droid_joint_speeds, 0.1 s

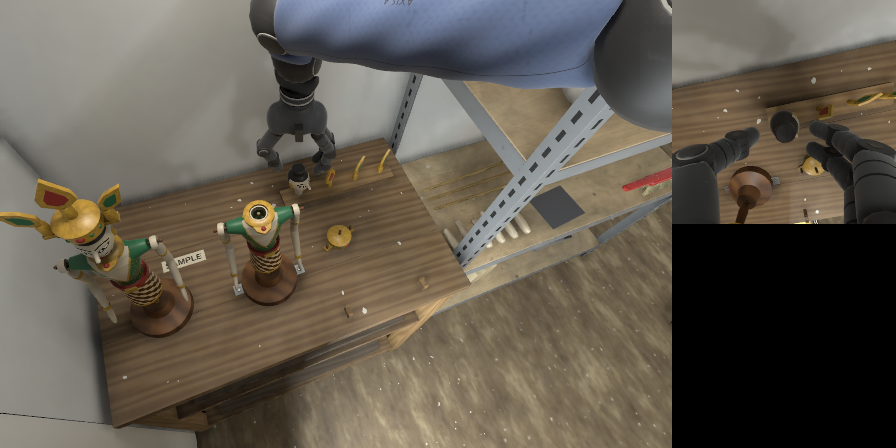R joints 93 14 -127 50 -63 24 -119, 1013 -206 136, 0 -1 -100, -33 -94 1, 62, tips 0 -43 177, 15 42 178, -15 41 178. Torso joints 767. Base. Camera 531 5 801, 41 -29 -87, -44 -89 9

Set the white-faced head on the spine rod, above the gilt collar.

[-0.13, -0.06, -0.04, -0.16, 0.08, 0.01, -0.04, 0.59, 0.000, 0.000, 0.000, 0.000, 0.000, 0.000, 0.000, 0.000, 0.000, 0.000, 0.000, 0.000, 0.00]
